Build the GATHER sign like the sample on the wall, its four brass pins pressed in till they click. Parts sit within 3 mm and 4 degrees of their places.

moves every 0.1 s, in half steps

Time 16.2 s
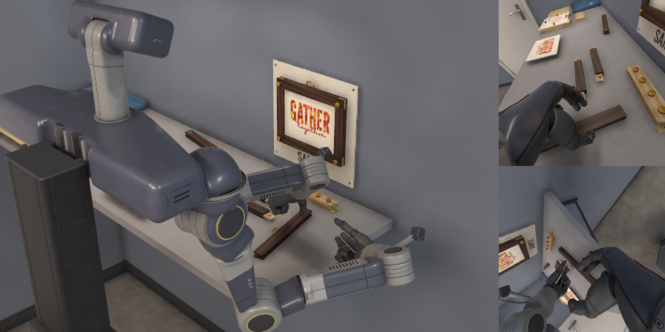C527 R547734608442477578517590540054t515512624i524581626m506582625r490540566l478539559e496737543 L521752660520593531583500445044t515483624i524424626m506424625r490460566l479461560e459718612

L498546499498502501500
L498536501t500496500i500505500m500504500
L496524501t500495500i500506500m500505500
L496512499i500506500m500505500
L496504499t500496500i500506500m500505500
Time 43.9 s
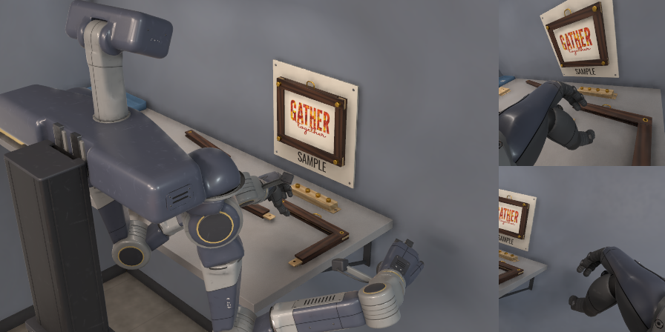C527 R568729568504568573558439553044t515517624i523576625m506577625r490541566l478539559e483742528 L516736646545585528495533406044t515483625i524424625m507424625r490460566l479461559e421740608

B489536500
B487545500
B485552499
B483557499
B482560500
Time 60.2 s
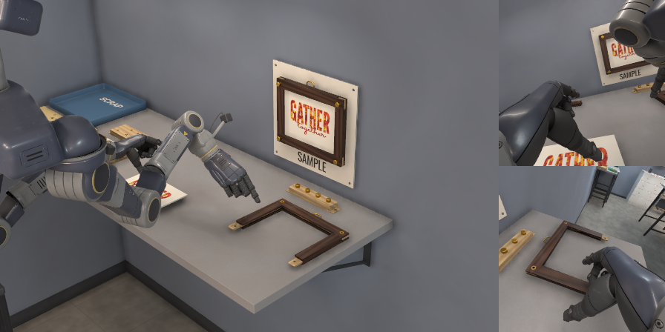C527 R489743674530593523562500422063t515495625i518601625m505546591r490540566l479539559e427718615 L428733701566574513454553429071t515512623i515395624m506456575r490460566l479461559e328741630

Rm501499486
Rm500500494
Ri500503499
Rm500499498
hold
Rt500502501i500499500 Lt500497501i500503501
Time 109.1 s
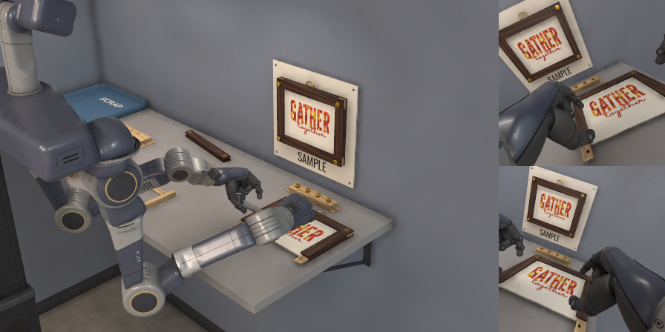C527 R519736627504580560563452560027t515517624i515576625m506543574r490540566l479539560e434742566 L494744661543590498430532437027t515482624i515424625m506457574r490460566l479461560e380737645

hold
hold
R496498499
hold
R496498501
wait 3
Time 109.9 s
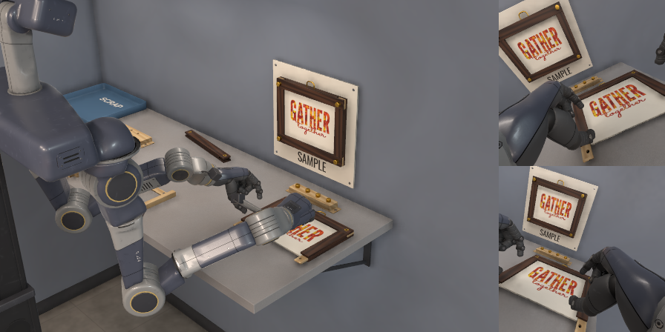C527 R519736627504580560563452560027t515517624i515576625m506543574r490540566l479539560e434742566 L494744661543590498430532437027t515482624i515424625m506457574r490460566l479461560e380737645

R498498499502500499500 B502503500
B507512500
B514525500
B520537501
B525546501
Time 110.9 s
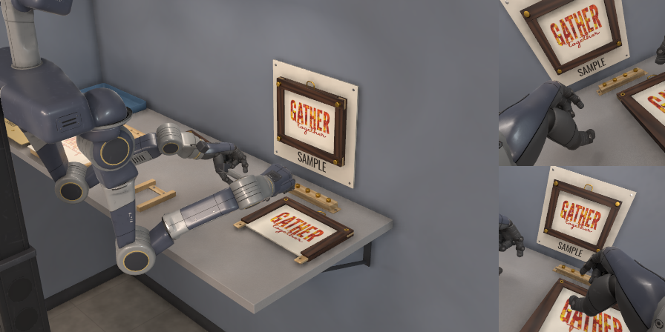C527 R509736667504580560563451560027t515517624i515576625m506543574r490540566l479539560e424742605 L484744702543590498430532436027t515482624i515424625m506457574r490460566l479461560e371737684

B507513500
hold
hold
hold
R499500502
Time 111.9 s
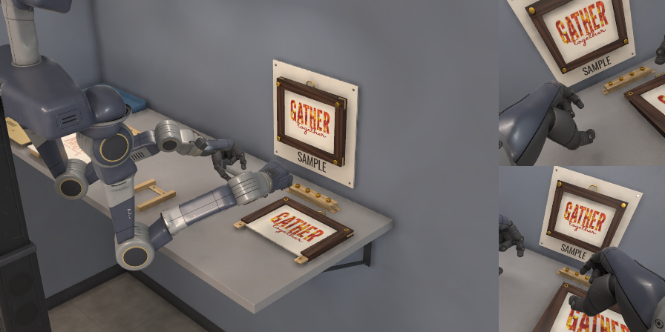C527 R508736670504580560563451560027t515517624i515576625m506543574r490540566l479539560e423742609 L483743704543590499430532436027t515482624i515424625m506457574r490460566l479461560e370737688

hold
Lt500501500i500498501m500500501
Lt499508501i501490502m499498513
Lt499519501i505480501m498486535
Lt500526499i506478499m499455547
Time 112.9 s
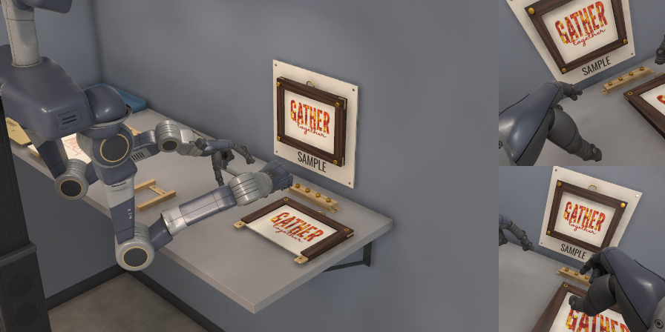C527 R508736670504580560563451560027t515517624i515576625m506543574r490540566l479539560e423742609 L483744704543590499430532436096t515512623i524393624m507395626r490460566l479461560e370737688

hold
L482492542501502489500t500494502i500503501m500502500
L469488585503506479500t500483502i500511501m500510500
L464488603501508475500t500482502i500511501m500511500
L463490601502508477500i500512500m500511499
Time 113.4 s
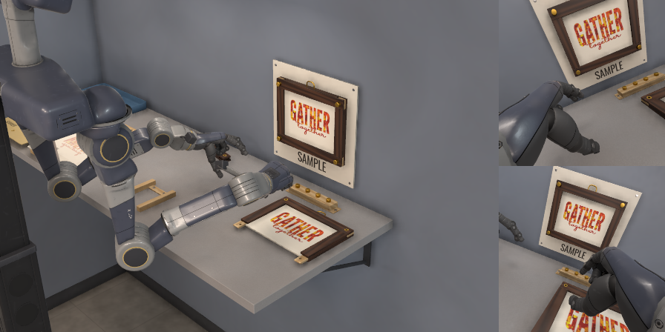C527 R508736670504580560563451560027t515517624i515576625m506543574r490540566l479539560e423742609 L480742716552586498432540439086t515502625i524401626m507400626r490460566l479461560e362739689

L465492601504506484500t500490500i500511500m500511500
L467494600505506495500t500489500i500512500m500512500
L469498600502506501500t500494499i500512500m500512500
L471500599499506504500t500497500i500510500m500512500
L471506599495506514500t500498500i500505500m500505500
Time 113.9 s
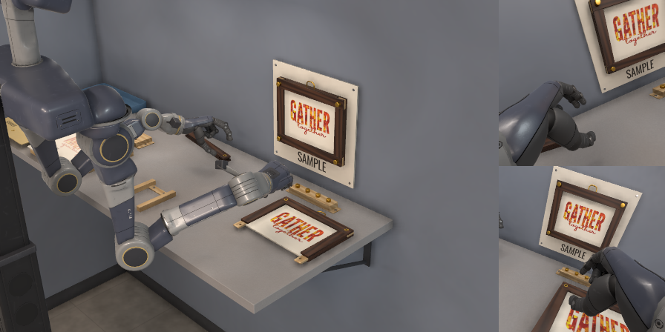C527 R508736670504580560563451560027t515517624i515576625m506543574r490540566l479539560e423742609 L470741747558582496431546444051t515486624i524421626m507419625r490460566l479461560e360738697

L470510597491506521500t500497500i500503500m500504500
L474512594488506524500
L476514589486506525500t500501500i500502500m500502500r500500499
L477514583483504527500t500499500i500501500r499500500
L480516578481504528500
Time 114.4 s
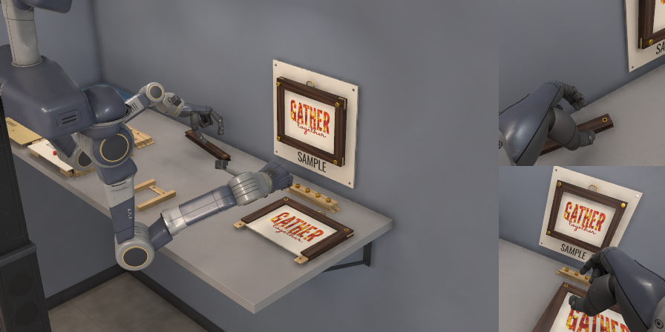C527 R508736670504580560563451560027t515517624i515576625m506543574r490540566l479539560e423742609 L463745773537591482420522444045t515484625i524424626m507424625r490460566l479461560e369727717

L481516576480504526500
L481516569482502526500
L487510543490502517500r501500500
L493502512497500505500
L497500497
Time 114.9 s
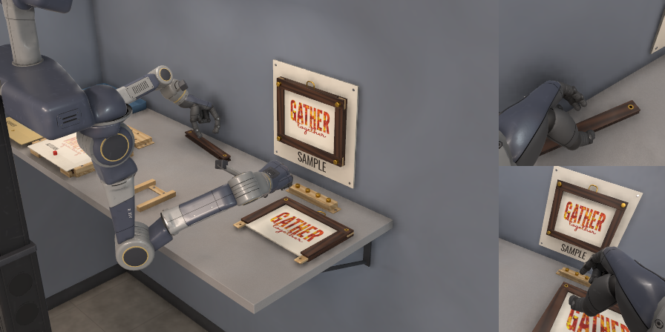C527 R508736670504580560563451560027t515517624i515576625m506543574r490540566l479539560e423742609 L459749787521593468416500445044t515483624i524424626m507424625r490460566l479461560e376711731

hold
hold
hold
L501524496
L503546495
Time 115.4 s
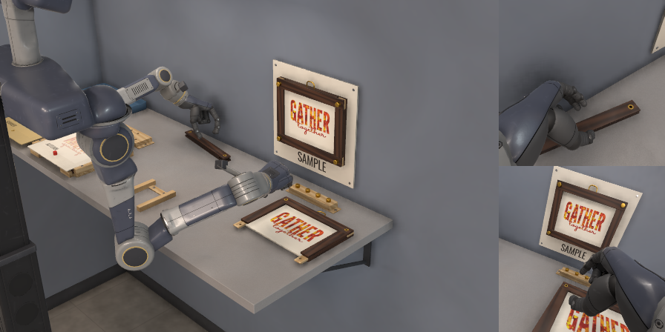C527 R508736670504580560563451560027t515517624i515576625m506543574r490540566l479539560e423742609 L459751786521593469417500445044t515483624i524424626m507424625r491460566l479461560e376712730

L501546496
L499532496500500500500t500496500i500505500m500505500
L497522497t500495500
L498514499t500495500i500505500m500505500
Lt500495500i500506500m500505500
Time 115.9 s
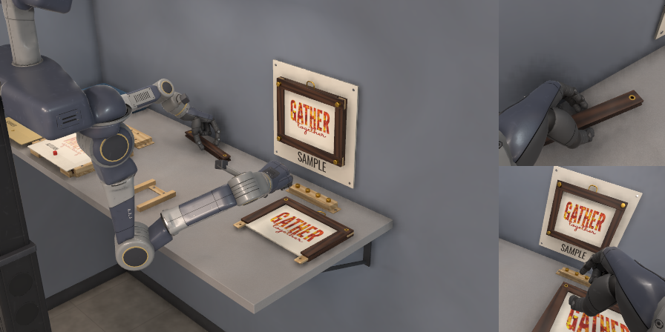C527 R508736670504580560563451560027t515517624i515576625m506543574r490540566l479539560e423742609 L459760786521593469417500445035t515479625i524429626m507428625r491460566l479461560e376713729

Lt500496500i500506500m500505500
Lt500495500i500506500m500505500
Lt500495500i500506500m500505500
Lt500498500i500501500m500505500
Lt500500499m500506500
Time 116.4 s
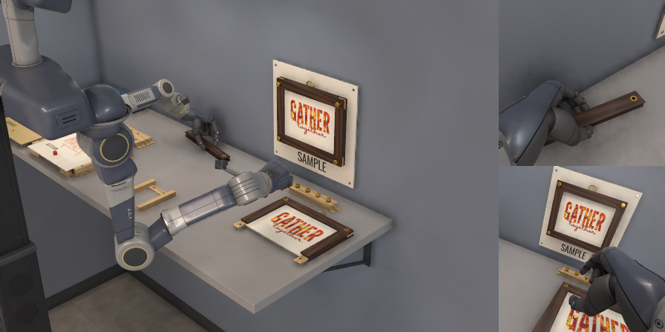C527 R508736670504580560563451560027t515517624i515576625m506543574r490540566l479539560e423742609 L459760786521593469417500445025t515475625i524435626m507435626r490460566l479461560e376713729

Lt500494499i499504499m500502499
Lt501489497i499506498m499503498r500500498l500500498
Lt501484496i499507498m499503497r500500497l501500497
Lt501486497
L498484499t502484496i499508498m500506498r500500497l501499497
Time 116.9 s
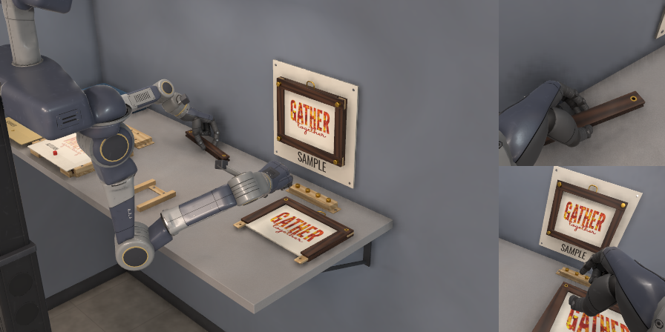C527 R508736670504580560563451560027t515517624i515576625m506543574r490540566l479539560e423742609 L459760786521593469417500445023t514474624i524436625m506435625r491460564l479461557e376713729

L497462497t502484496i499509498m500507498r499500497
L495444495l500500498
L491440490t502484496r500500497l500500498
L480444480
L464450466i499509497m500507497r500499497l500499498
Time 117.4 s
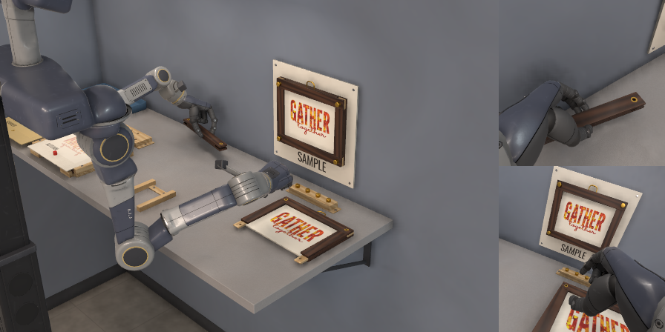C527 R508736670504580560563451560027t515517624i515576625m506543574r490540566l479539560e423742609 L457747784521593469417500445023t514473624i524436626m506435625r490460560l479460554e374715729

L466462468
L483482482
Lr500499498l500499498
hold
hold
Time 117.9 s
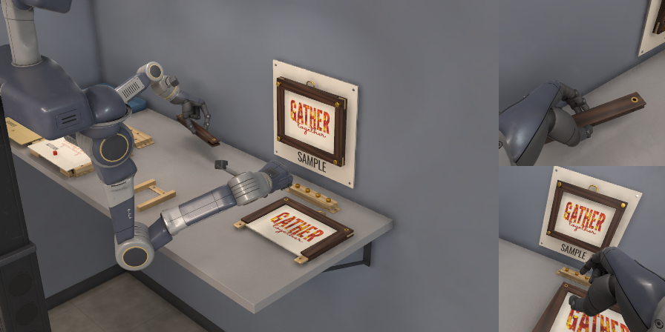C527 R508736670504580560563451560027t515517624i515576625m506543574r490540566l479539560e423742609 L453742780521593469417500445023t514474624i524436625m507436625r490459557l478459552e371719727

L498498499t503483496r499499499
hold
hold
L498498499
L498498499
hold
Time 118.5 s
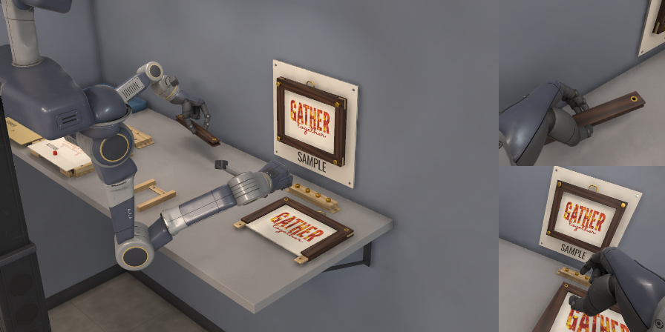C527 R508736670504580560563451560027t515517624i515576625m506543574r490540566l479539560e423742609 L452742780521593469417500445023t515474625i524436626m507436625r490458556l478458551e371719727

hold
B500496500
B500486500
B500471499
B501458499
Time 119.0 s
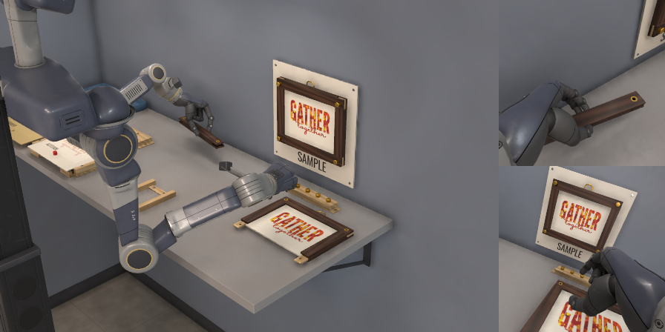C527 R513736665505580560563451560027t515517624i515576625m506543574r490540566l479539560e427742604 L457743775521592468417500445023t515474625i524436625m507436625r490458556l478458551e375719722

B501449498
B501446498
B500448498
L493498504500500500500 B500455499
B500466500
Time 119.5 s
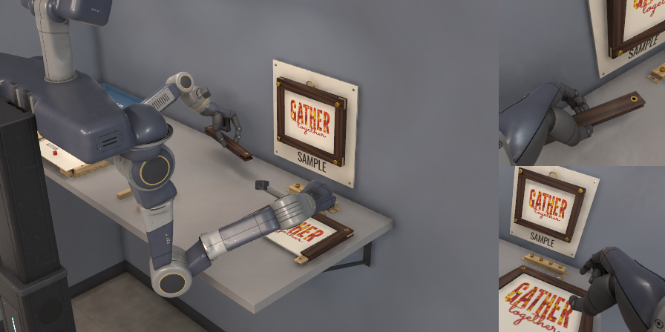C527 R534736642504580560564451560027t515517624i515576625m506543574r490540566l479539560e446742583 L479742752520593469416500445023t515474625i524436626m507436625r490458556l478458551e395718702

B500480500
hold
hold
L493500504
hold
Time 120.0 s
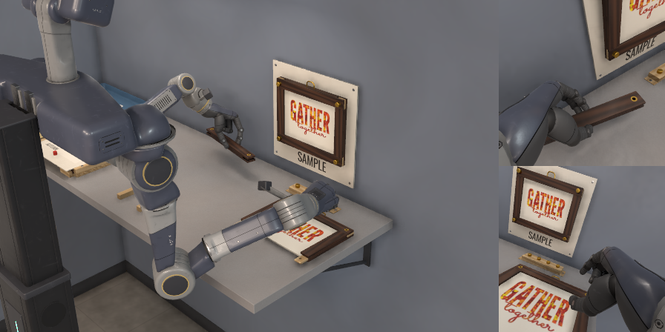C527 R535736641505580560563451560027t515517624i515576625m506543574r490540566l479539560e450742580 L480742751520593468416500445023t515474625i524436626m507436625r490458556l478458551e399718698

hold
hold
hold
hold
hold
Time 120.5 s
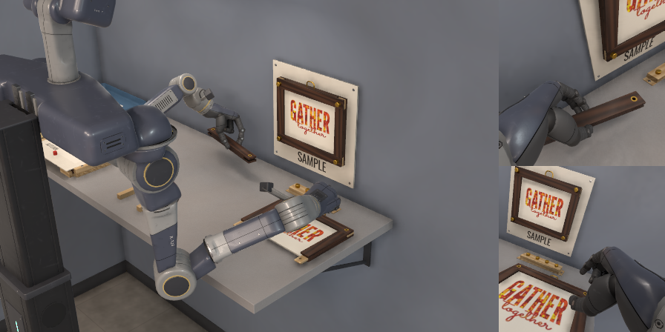C527 R536736640505580560564451560027t515517624i515576625m506543574r490540566l479539560e450742580 L481742750520593469416500446023t515474625i524436626m507436625r490458556l478458551e399718698

hold
R498480455510498497500 L506494453500498500500
R496462408519496495500 L516490407500496500500
R497464387523494492500 L519488385500496500500
R496478393521494492500 L517486388500496500500
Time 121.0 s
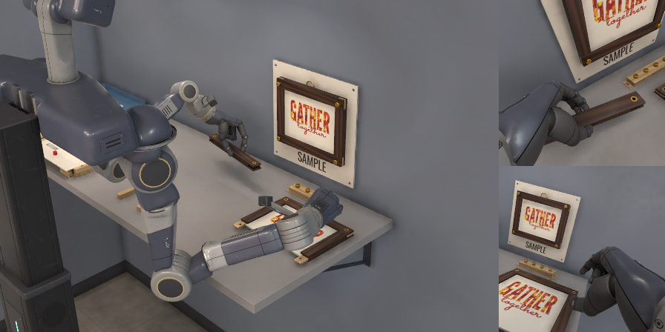C527 R535730622506571570559441554027t515517624i515576625m506543574r490540566l479539560e449742578 L484740731521593469418500443023t515474625i524436626m507436625r490458556l478458551e397726690

R497488435514496496500 L517490392500496500500
L518494396
L518498398498498501500
L518498396498496501500
L515498394500496500500
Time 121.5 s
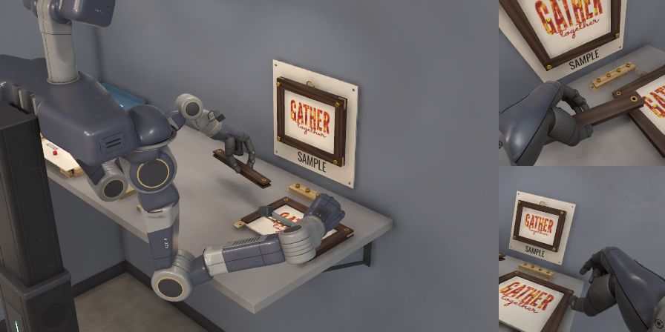C527 R535729617506568573558438553027t515517624i515576625m506543574r490540566l479539560e451742578 L489739702522593470420500440023t515474625i524436626m507436625r489458556l478458551e396733677

L515500393500496500500
L517504394500496500500
L518508396
L518510396500496500500
L516510396
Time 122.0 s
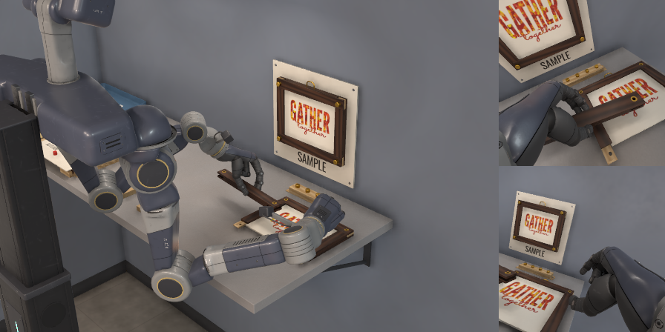C527 R535729617506568573558438553027t515517624i515576625m506543574r490540566l479539560e451742578 L495741673523593472423500437023t515474625i524436626m507436625r489458556l478458551e396736668

L516514396498496499500
L516516396498496499500
L516516396500496500500
L516518398500496500500
L515524403500496500500
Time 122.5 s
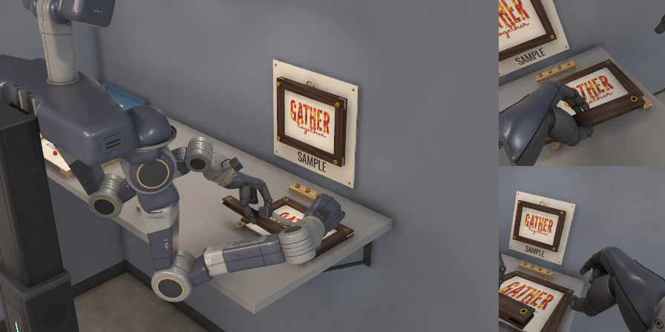C527 R535729617506568573558438553027t515517624i515576625m506543574r490540566l479539560e451742578 L500747644524593472425500434023t515474625i524436626m507436625r490458556l478458551e399736661

L512530414499496498500
L507540442
L502546470500500500500
L497532490
hold
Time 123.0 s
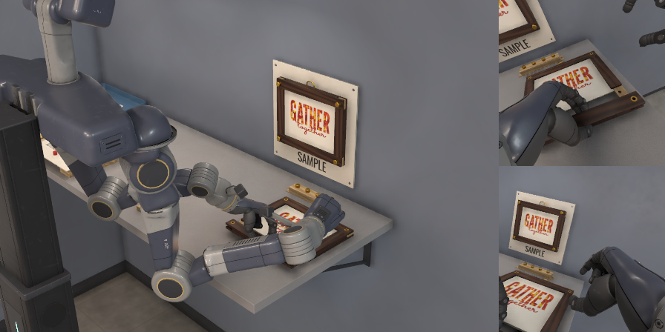C527 R535729617506568573558438553027t515517624i515576625m506543574r490540566l479539560e451742578 L502756633525593472426500433023t515474625i524436626m507436625r490458556l478458551e400736658

hold
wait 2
R498498499
L498498501
L499498502
hold
